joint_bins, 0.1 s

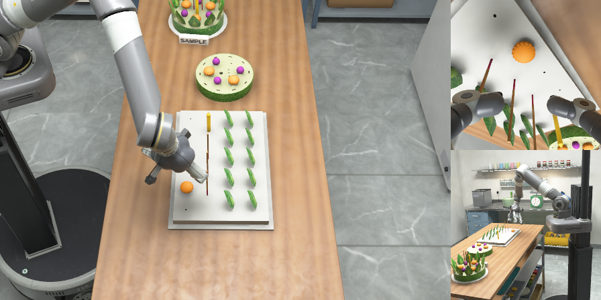R joints 28 49 -45 97 39 77 121, 420 -452 135, 29 18 -94, -45 89 3, 45, tips 0 -35 158, 30 125 157, 0 33 160, -30 124 157. Torso joints 868. Base. Camera 183 -1234 1293, 25 55 -80, 92 -40 1

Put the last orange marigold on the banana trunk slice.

130 133 131 128 134 124 125 76 128 128 128 128 128 128 128 128 128 128 128 128 128 128 128 128
